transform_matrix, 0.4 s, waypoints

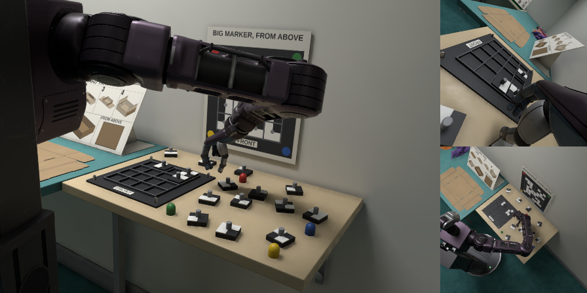R 437 -249 67, 1 0 -100, 40 92 0, 24, tips 12 21 104, 20 58 105, 6 57 106, -8 34 55, -18 34 48. Base. Camera -483 -465 404, 94 21 -28, 23 -97 6
matrix: -0.916 0.401 0.009 0.437 0.401 0.916 -0.003 -0.249 -0.009 0.000 -1.000 0.067; gripper: 0.024; thumb: 0.012 0.021 0.104; index: 0.020 0.058 0.105; middle: 0.006 0.057 0.106; ring: -0.008 0.034 0.055; little: -0.018 0.034 0.048
base: 0.000 0.000 0.000

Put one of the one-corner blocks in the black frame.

matrix: -0.911 0.413 0.001 0.435 0.413 0.911 -0.003 -0.362 -0.002 -0.002 -1.000 0.062; index: 0.020 0.057 0.105; little: -0.018 0.033 0.050
